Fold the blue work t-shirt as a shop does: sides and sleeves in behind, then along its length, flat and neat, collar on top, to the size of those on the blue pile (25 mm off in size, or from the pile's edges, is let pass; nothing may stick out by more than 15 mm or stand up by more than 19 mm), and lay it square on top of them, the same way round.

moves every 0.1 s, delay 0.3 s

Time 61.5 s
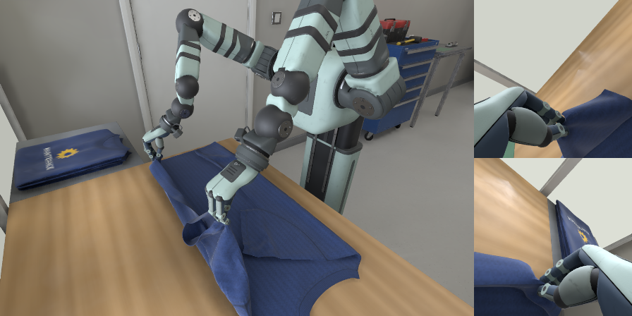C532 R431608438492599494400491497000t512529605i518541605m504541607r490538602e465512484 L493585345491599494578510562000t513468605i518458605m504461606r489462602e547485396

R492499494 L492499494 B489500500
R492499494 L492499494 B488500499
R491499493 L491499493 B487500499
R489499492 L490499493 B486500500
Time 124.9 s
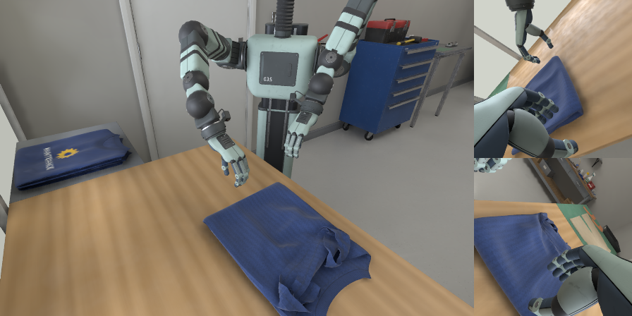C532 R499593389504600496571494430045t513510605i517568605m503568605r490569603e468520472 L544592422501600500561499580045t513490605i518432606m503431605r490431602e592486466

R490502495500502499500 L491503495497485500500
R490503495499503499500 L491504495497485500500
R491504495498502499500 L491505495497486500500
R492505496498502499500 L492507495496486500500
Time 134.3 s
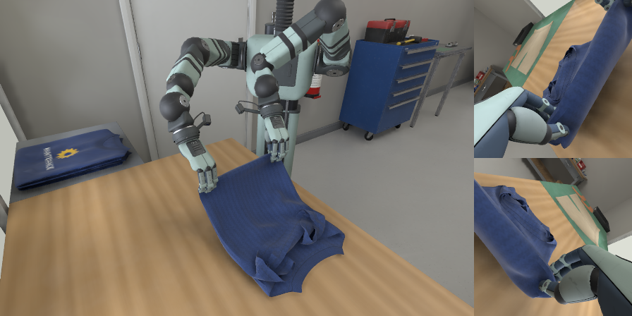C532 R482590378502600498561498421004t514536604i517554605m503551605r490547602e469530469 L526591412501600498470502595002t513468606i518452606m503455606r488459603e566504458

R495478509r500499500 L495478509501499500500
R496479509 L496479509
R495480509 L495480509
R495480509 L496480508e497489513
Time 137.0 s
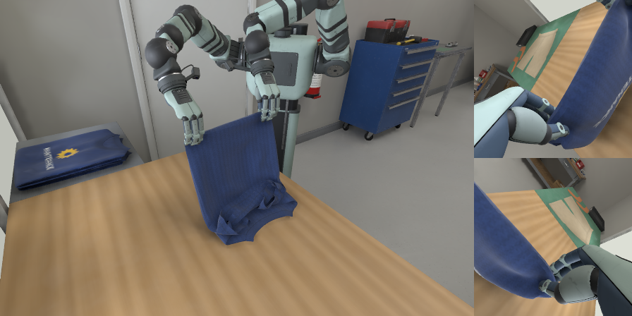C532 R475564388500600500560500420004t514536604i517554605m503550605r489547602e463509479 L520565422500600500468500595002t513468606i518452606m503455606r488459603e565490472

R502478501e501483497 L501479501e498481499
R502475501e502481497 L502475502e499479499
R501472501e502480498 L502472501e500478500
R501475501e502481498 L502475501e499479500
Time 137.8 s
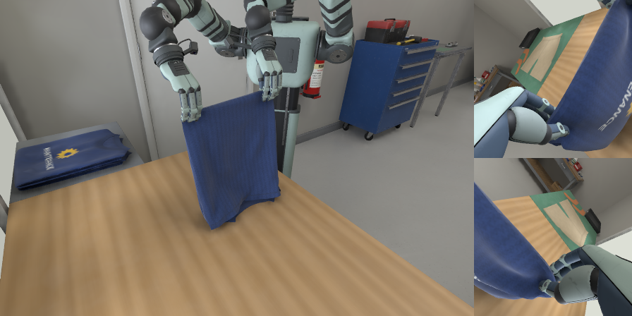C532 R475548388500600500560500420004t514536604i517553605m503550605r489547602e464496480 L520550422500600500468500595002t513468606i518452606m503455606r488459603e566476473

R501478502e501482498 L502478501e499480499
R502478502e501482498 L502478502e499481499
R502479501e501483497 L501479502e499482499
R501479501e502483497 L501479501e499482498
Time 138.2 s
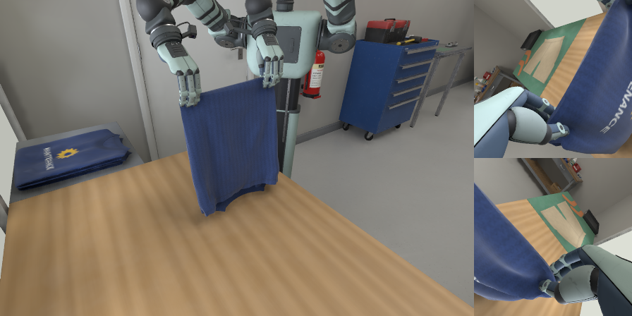C532 R475539388500600500560500420004t514536604i517553605m503550605r489547602e464487480 L520541422500600500468500595002t513468606i518452606m503455606r488459603e566467473

R501479501e501483497 L502479501e499481498
R502481502e500483497 L502481501e499481498
R502485502e500485497 L502485501e498484497
R501491502e501492497 L502492501e498491497
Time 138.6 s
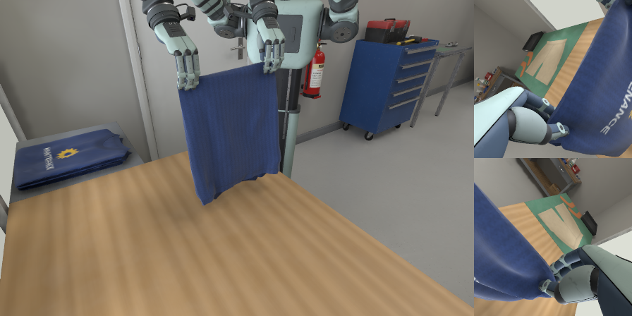C532 R475530388500600500560500420004t514536604i517553605m503550605r489547602e464478480 L519532422500600500468500595002t513468606i518452606m503455606r488459603e566458473

R501497501 Le498498498
L501499501
hold
hold
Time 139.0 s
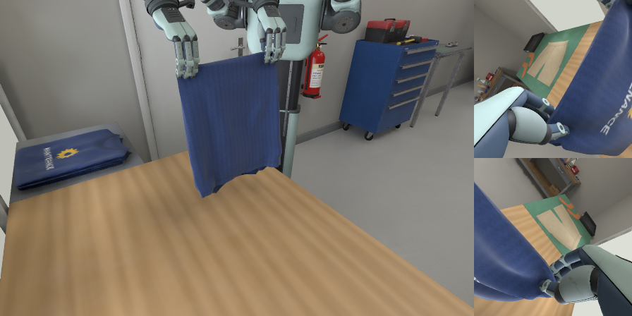C532 R475525389500600500560500420004t514536604i517553605m503550605r489547602e463470480 L520527422500600500469500595002t513468606i518452606m503455606r488459603e566451473

hold
hold
hold
hold
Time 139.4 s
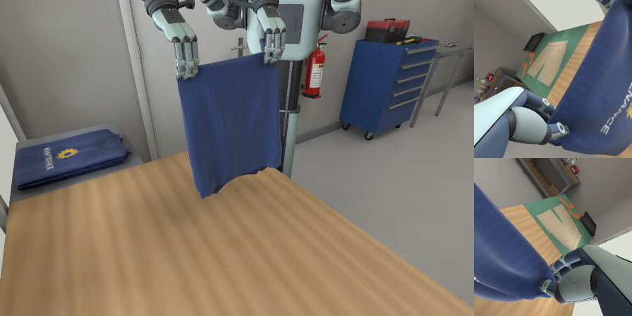C532 R475526388500600500560500420004t514536604i517553605m503550605r489547602e463470479 L519527422500600500468500595002t513468606i518452606m503455606r488459603e565451473

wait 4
R502498502500501500500 L503499502
R502499503 L504499502
R504499504499502500500 L506499501499501500500
R505499505500503500500 L508499501499502500500
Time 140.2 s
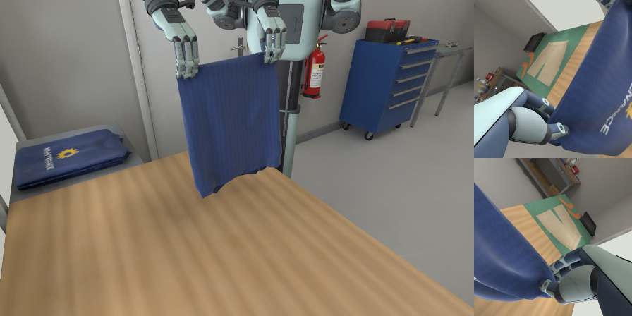C532 R475525388500600500560500420004t514536604i517553605m503550605r489547602e463470480 L519527422500600500468500595002t513468606i518452606m503455606r488459603e565451473

R506498506500503500500 L510499501500503500500
R507498507500503500500 L512499501500503500500
R508498507500504500500 L514499500500504500500
R509499508500505501500 L515499500500504500500
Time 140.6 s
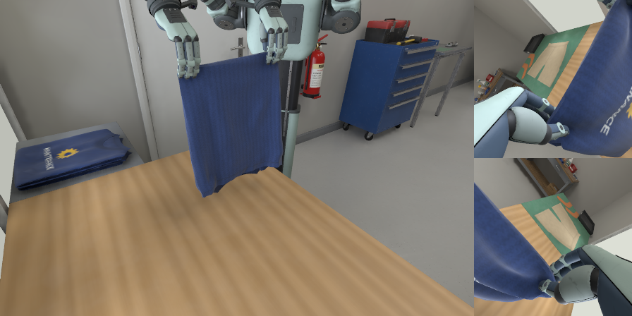C532 R476526389500600500557500418004t514536604i517553605m503550605r489547602e463469481 L521527422500600499470501595002t513468606i518452606m503455606r488459603e567450472

R511498509500506501500 L516499500500504500500
R512498511500506500500 L518498500500505500500
R512498511500506500500 L519498501500506500500
R512498512500507500500 L519499500500506500500
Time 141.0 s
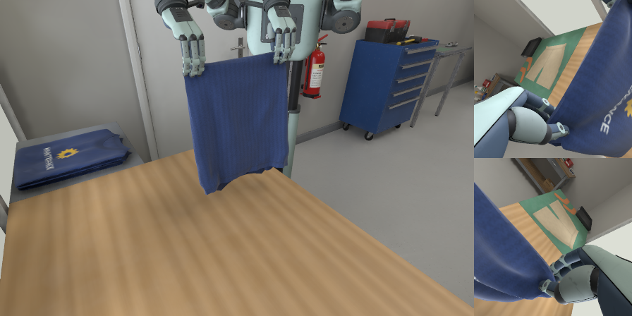C532 R479525392500600500553500415004t514536604i517553605m503550605r489547602e462465483 L526527422500600499475501597002t513468606i518452606m503455606r488459603e574448471

R513498512500507500500 L520499500500506500500
R514499512500507500500 L520499500500507500500
R515499513500508500500 L521499499500507500500
R515498514500508500500 L522499499501507500500
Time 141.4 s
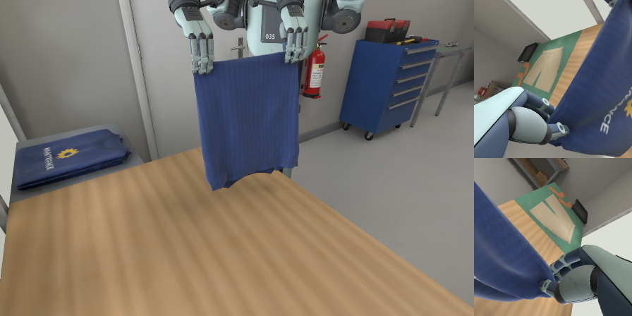C532 R484525396500600500544500410004t514536604i517553605m503551605r489547602e463461487 L534526421500600499484501599002t513468606i518452606m503455606r488459603e583446470

R516497514500508500500 L522498499500507500500
R516498515500508500500 L521498499500507500500e529504496
R516499515500508501500 L522499499500507500500
R517498515500508501500 L522499499500508500500
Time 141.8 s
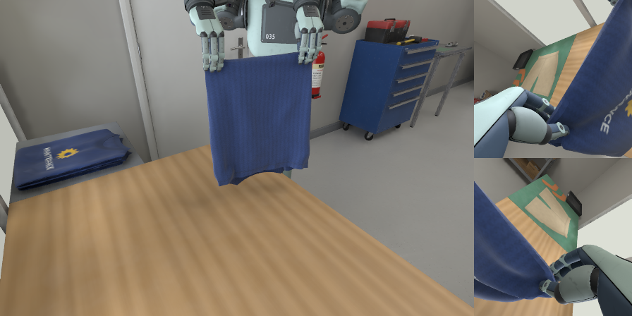C532 R490525401500600500534500406004t513536604i517553605m503551605r489547602e464456491 L542526420500600500494500600002t514468606i518452606m503455606r488459603e594445470

R518498515500509500500 L521499499500508500500
R517499515500509500500 L520499499500507500500
R517499515500508500500e509495501 L520498499500507500500
R517498515500508500500 L519498499500508500500
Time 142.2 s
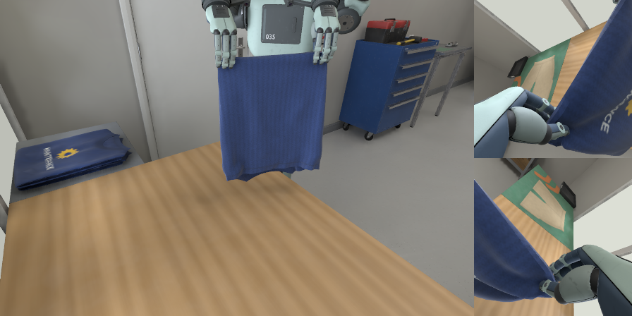C532 R497524407499600500522500403004t513536604i517553605m503551605r489548602e467452494 L551526419500600499505501600002t514468606i518452606m503455606r488459603e607446469

R517498514500508500500 L519499498500507500500
R517498514500508500500 L518499499500507500500
R516499514500508500500 L517499499500507500500
R516499514500508500500 L516498499500507500500
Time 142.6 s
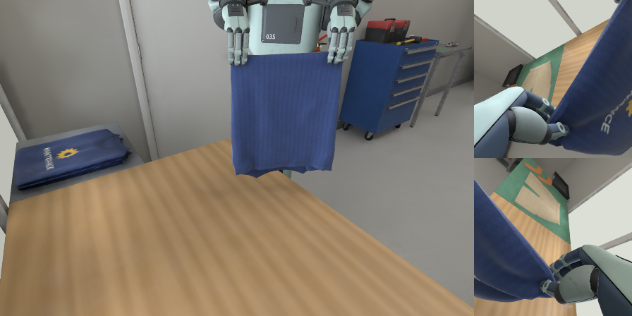C532 R505524413500600500510500400004t513536604i517553605m503551605r489548602e471449496 L560525418500600499517501599002t514468606i518452606m503455606r488459603e620449471

R515498514500507500500 L515498499500506500500
R514499513500506500500 L514499499500506500500
R514499512500506500500 L513499499500506499500
R513499511500506500500 L512498500500505500500
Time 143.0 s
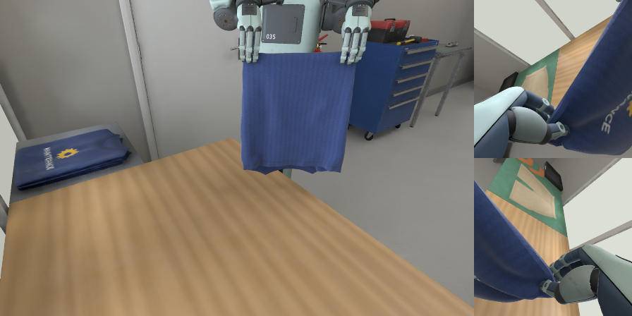C532 R512524419500600499498499400004t513536604i517553605m503551605r489548603e478446497 L568525417500600500527501596002t514468606i518452606m503455606r489459603e631453473

R512499511500506500500 L510498500500505500500
R510498510500505500500 L509499500500505500500
R509498509500504500500 L508499500500504500500
R507499508500504500500 L507499501500503500500
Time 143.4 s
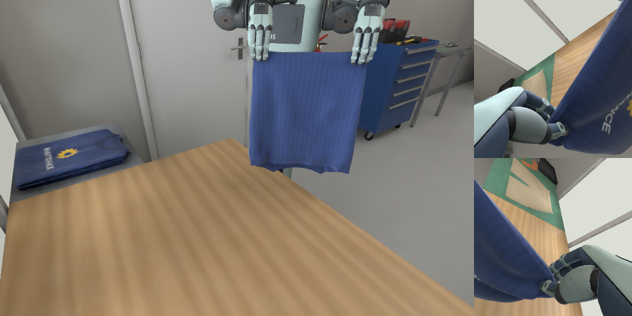C532 R519524423500600500489499401004t513536604i517553605m503551605r489548603e484444498 L574525416500600500535500594001t514468606i518452606m503455606r489459603e638457475

R506499506500504500500 L505498501500503500500
R505499505500503500500 L504498501
R503499504 L502499501500501499500
R501499504500501500500 L501499501500501499500
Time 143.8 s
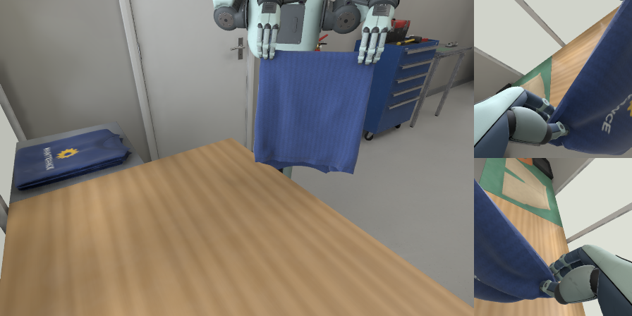C532 R524524427500600500482499402004t513536604i517553605m503551605r489548603e489443499 L578525415500600500541500591001t514468606i518452606m503455606r489459603e643460476

L500499501
R499499502
hold
hold
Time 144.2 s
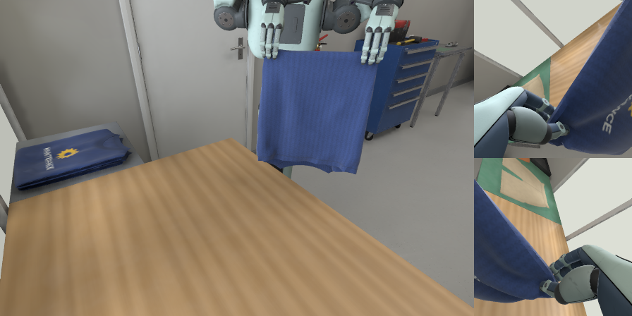C532 R525524428499600500479500402004t513536604i517553605m503551606r489548603e491442499 L579525415500600500543500590001t514468606i518452606m503455606r489459603e644461477

hold
hold
hold
hold
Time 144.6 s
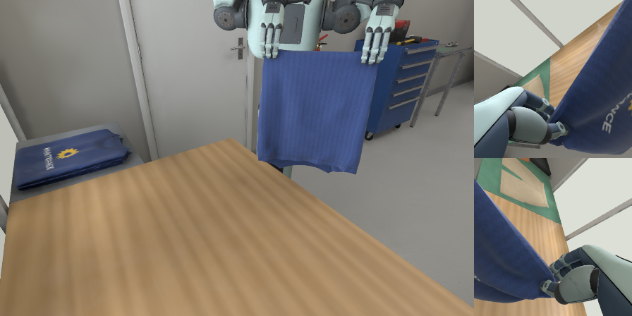C532 R525524428499600500479500402004t513536604i517553605m503551606r489548603e492442499 L579525415500600500544500590001t514468606i518452606m503455606r489459603e644461477

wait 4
B497497496
B489489488
B479480477
B470471467
B463464459
L496497507499500500500 B458459454
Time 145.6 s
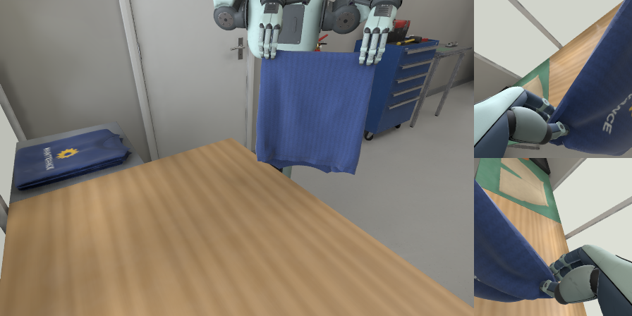C532 R523524429499600500478500403004t513536604i517553605m503551606r489548603e489442502 L577525415500600500545500589001t515468606i518452606m503455606r489459603e642461478

B455458451
L503500499 B455458452
B458461454
B463466460
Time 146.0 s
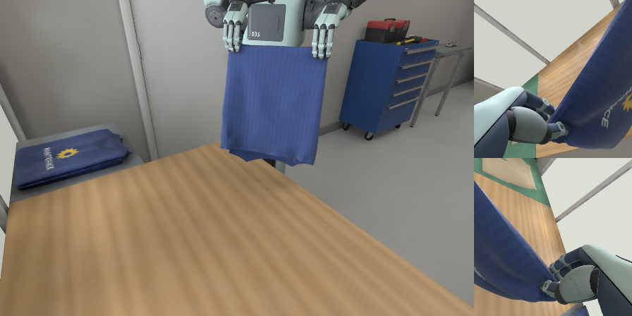C532 R499523454500600500466500406004t513536604i517553605m503551606r489548603e474442529 L550524434500600499555500583002t515468606i518452606m503455606r489460603e624461486

B470472467
B479480476
B489489487
B499495493
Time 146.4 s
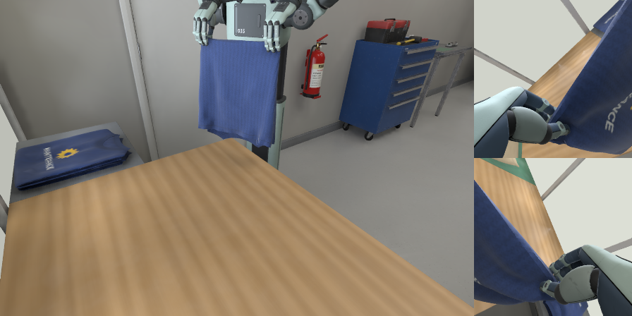C532 R476523484499600500454500411004t512536604i517553605m503551606r489548603e463442561 L524524457500600499566501575001t515468606i518452606m503455606r489460603e604462498

B508494486
B516488470
B523480454
B528474442
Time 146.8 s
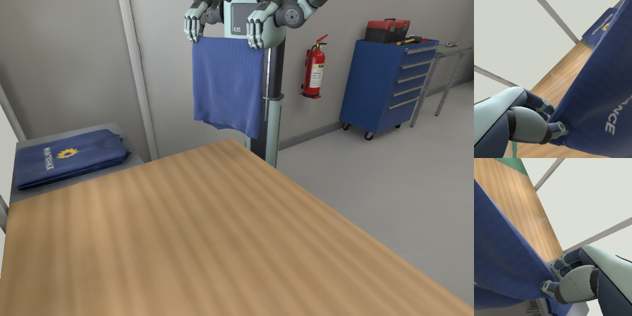C532 R468523495499600500449499414004t512536604i517553605m503551606r489548603e459443572 L515524466500600499570501572001t515468606i518452606m503455606r489460603e597461503

B531470434
B533469430
B532469431
B530472437
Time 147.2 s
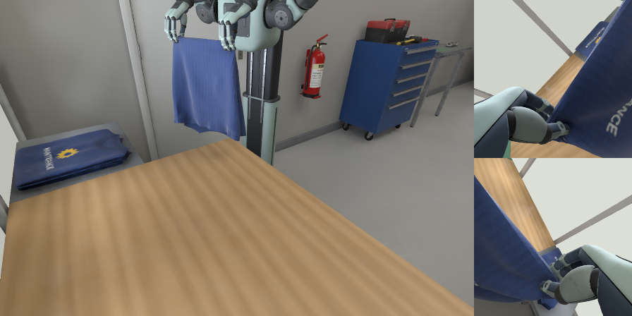C532 R446524498499600500439500421003t512536604i517553605m503551606r489548603e445442578 L489525463499600500578501562001t515468606i518452606m503455606r489460603e573461491

B526476445
B520481457
B513487471
B506495487
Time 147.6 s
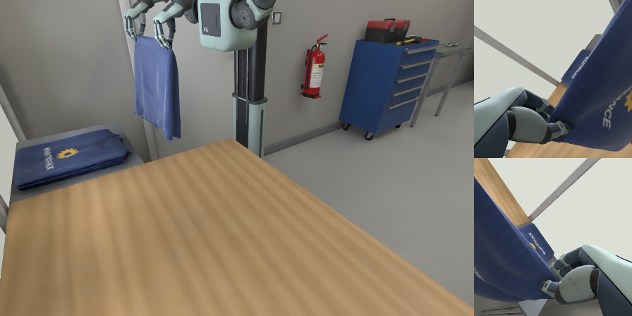C532 R408524514500600500424500435003t512536604i517553605m503551606r489548603e425442591 L442525470500600500589500545001t516467606i518452606m503455606r489460603e533462480

hold
hold
hold
hold
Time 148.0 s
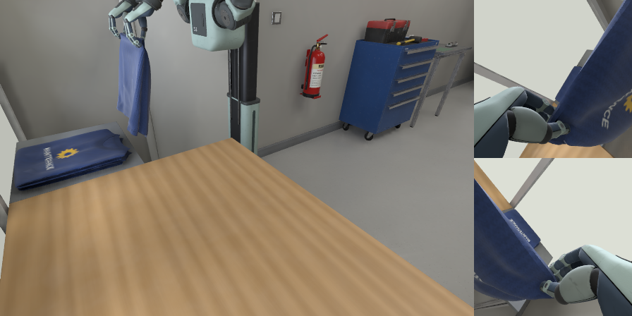C532 R392524524500600500418500443003t512536604i517553605m503551606r489548603e417442598 L422525478500600500593500536001t516467605i518452606m503455606r489460603e514462478

hold
hold
hold
hold
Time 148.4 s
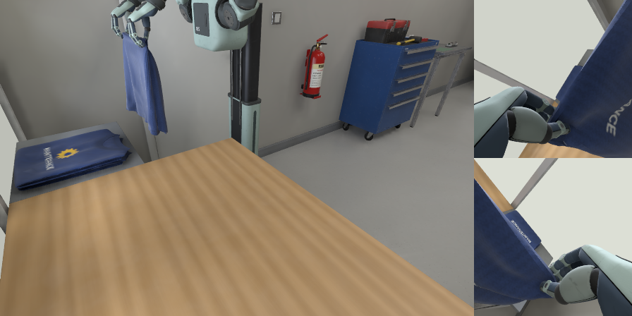C532 R395523522499600501418500442003t512536604i517553605m503551606r489548603e417442598 L425525476499600500593501537001t516467605i518452606m503455606r489460603e514461478

hold
hold
hold
hold
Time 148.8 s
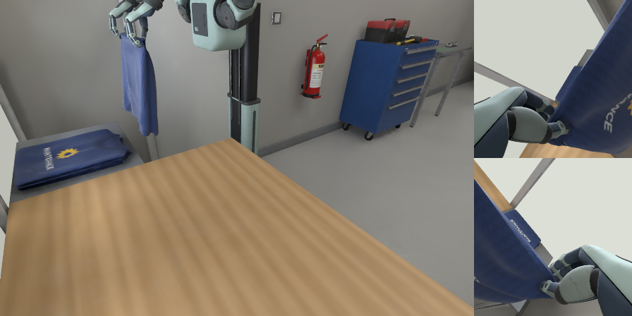C532 R393524523500600500418500443003t512536604i517553605m503551606r489548603e417442598 L424525477500600500593500536001t516467605i518452606m503455606r489460603e514461478

hold
L500499502
hold
hold
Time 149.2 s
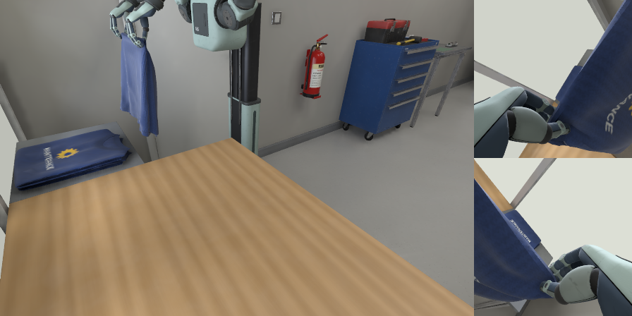C532 R393524523499600500418500443003t512536604i517553605m503551606r489548603e417442598 L424525476500600500593500536001t516467605i518452606m503455606r489460603e514461478

hold
hold
hold
hold
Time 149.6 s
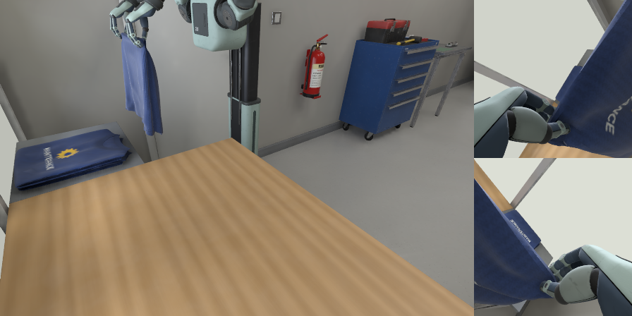C532 R393524523499600500418500443003t512536604i517553605m503551606r489548603e417442598 L424525477500600500593500536001t516467605i518452606m503455606r489460603e514461478

hold
hold
hold
hold
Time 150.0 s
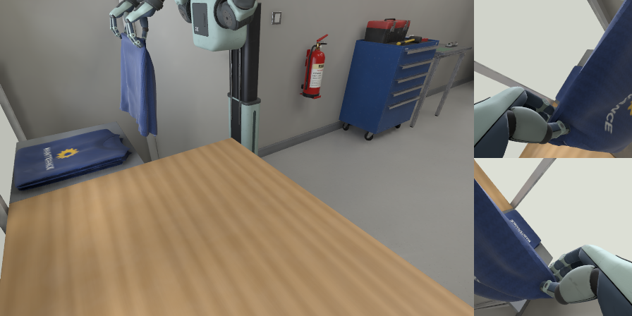C532 R393524523499600500418500443003t512536604i517553605m503551606r489548603e417442598 L424525477500600500593500536001t516467605i518452606m503455606r489460603e514461478

hold
hold
hold
hold
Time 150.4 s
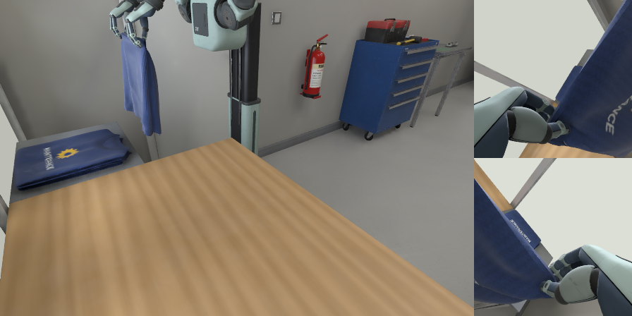C532 R393524523499600500418500443003t512536604i517553605m503551606r489548603e417442598 L424525477500600500593500536001t516467605i518452606m503455606r489460603e514461478

hold
hold
hold
L502499502
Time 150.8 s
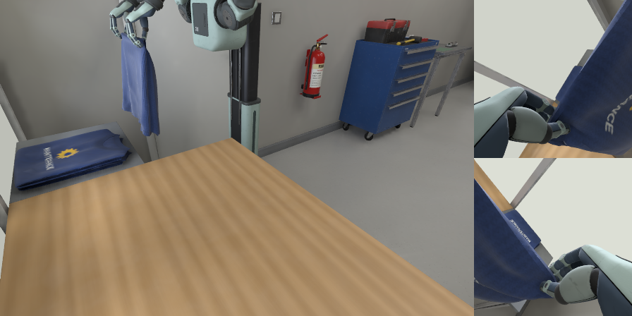C532 R393524523499600500418500443003t512536604i517553605m503551606r489548603e417442598 L424525477500600500593500536001t516467605i518452606m503455606r489460603e514461478

R502499502 L503498503e500504497
R503499503 L504498503500499500500e501506495
R504498503500499500500 L506498503e502506496
R505498503 L508498504500498500500e504506497
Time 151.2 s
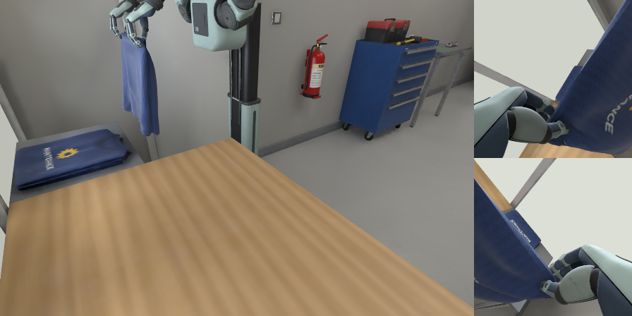C532 R393524523499600500418500443003t512536604i517553605m503551606r489548603e417442598 L424525477500600500593500536001t516467605i518452606m503455606r489460603e514461478

R506498503500499500500 L508497504500498500500e504506497
R506497504499499500500 L508497505500498500500e504506497
R507497503 L509498505500498500500e504506497
R507497503500499499500 L509498504500498500500e504505498
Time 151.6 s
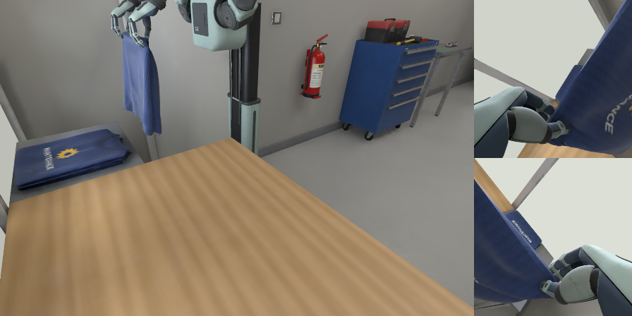C532 R395523523499600500419500442003t512536604i517553605m503551606r489548603e417442598 L426524477499600500592500538001t516467605i518452606m503455606r489460603e516464476

R506498503 L508497504500498500500e503505498
R505498503500499500500 L507497504e502505498
R504498503 L506498504500499499500e501505498
R503498503 L505498503e500505497
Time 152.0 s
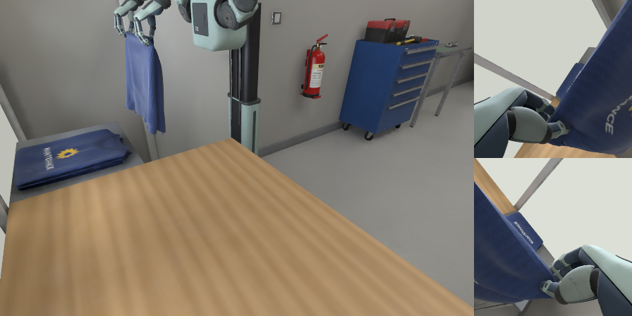C532 R398522524500600500420500440003t512536604i517553605m503551606r489548603e418441599 L430524479499600500591501541001t516467605i518452606m503455606r489460603e518467475

R502499503 L503499502500499500500e500504497
R501499502 L502499502e499502499
Le499501500
hold
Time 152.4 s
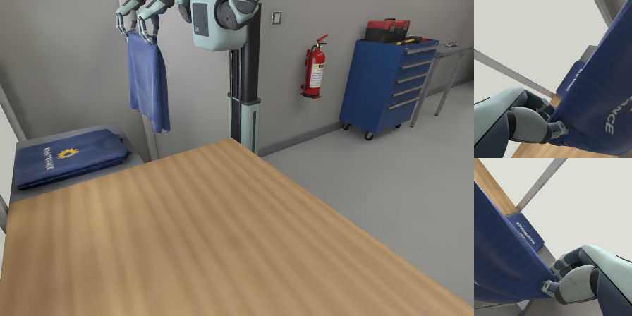C532 R399522524500600500420500439003t512536604i517553605m503551606r489548603e419441600 L432523479500600500591500542001t516467605i518452606m503455606r489460603e519469474

hold
hold
hold
R501502502 L500501502
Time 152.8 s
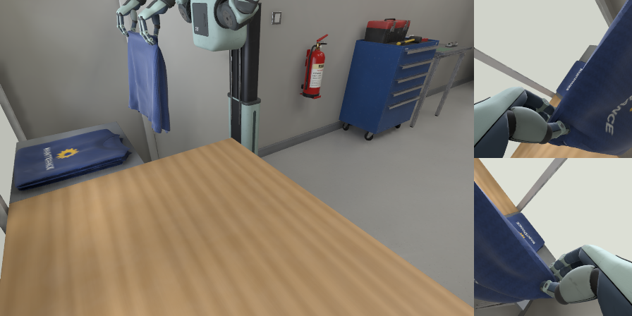C532 R400522524500600500420500439003t512536604i517553605m503551606r489548603e419441600 L433523479500600500590500543001t516467605i518452606m503455606r489460603e519469474

R501507502e499509500 L500507502e499509499
R500515502e499518501 L501515501e499518500
R500521502e499523500 L501521501e499523500
R500525501e499523498 L500525501e499523499
R500525502e499523497 L500525502e499523499
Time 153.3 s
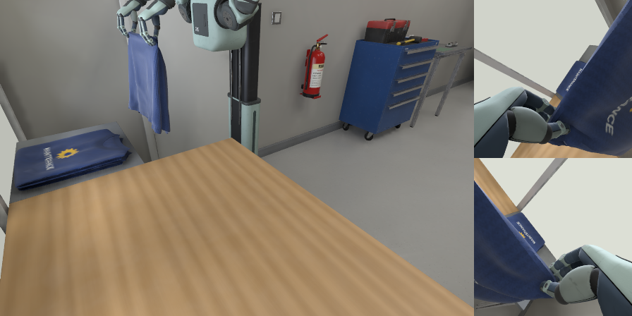C532 R400524524500600500420500439003t512536604i517553605m503551606r489548603e419442600 L433525480499600500590500543001t516467605i518452606m503455606r489460603e519471473

R500523502e499522499 L501523502e499522499
R500520502e499521500 L501519502e499521500
R501519502e500521500 L501519502e499521500
R501520502e500521500 L501520501e499521500
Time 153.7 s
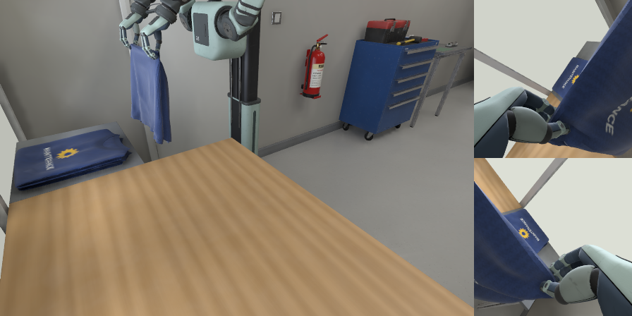C532 R400534524500600500420500439003t512536604i517553605m503551606r489548603e418452599 L433535479500600500590500543001t516467605i518452606m503455606r489460603e519481473

R500520502e500521500 L501520501e499521500
R500519502e499521500 L500519501e499521500
R500515502e500520502 L500515502e499519500
R500509502e501515502 L501509502e499514501
